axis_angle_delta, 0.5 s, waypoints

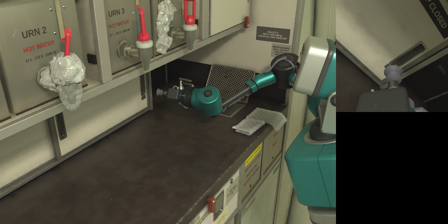R 620 -122 1124, 99 16 0, 8 -45 89, 40. Camera -54 733 1574, 54 -72 -43, -81 -58 -4

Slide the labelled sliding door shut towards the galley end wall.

position: -0.9 0.1 -0.1
